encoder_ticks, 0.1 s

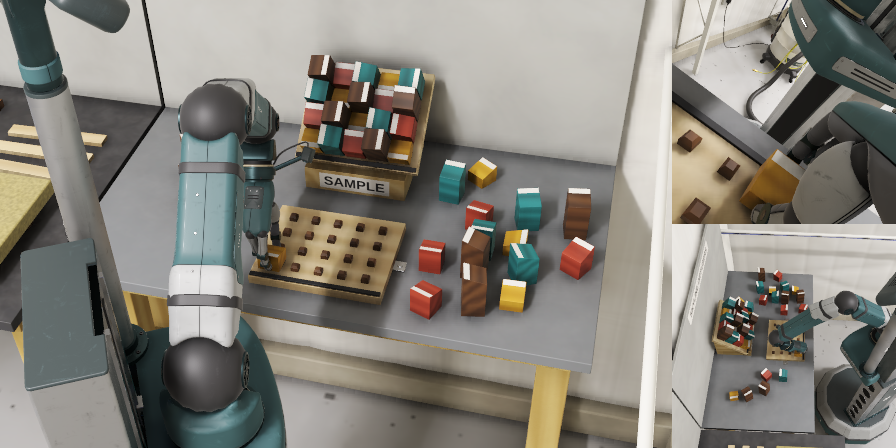R joints -71 42 91 85 -166, 216 393 45, 13 -6 -99, -49 -87 -1, 20, tips 16 23 124, 14 71 125, 6 45 64. Torso joints 591. Base. Camera 52 -913 1270, 16 73 -66, 97 -25 -4
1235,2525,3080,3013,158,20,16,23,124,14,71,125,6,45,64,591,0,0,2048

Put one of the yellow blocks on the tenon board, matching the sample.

1235,2539,3078,3001,158,5,19,58,111,21,36,111,6,45,63,590,0,0,2048
